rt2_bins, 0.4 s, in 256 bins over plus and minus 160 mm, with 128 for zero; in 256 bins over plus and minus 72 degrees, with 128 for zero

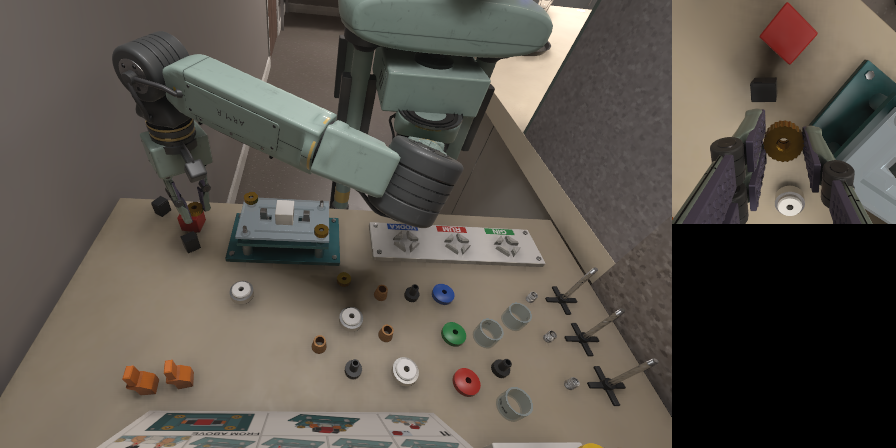R 414 -444 123, 0 -1 -100, -59 81 -1, 26. Base. Camera 862 -238 571, -68 8 -73, 2 100 9

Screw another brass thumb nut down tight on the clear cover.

0 163 196 147 127 128 120 211 128 128 128
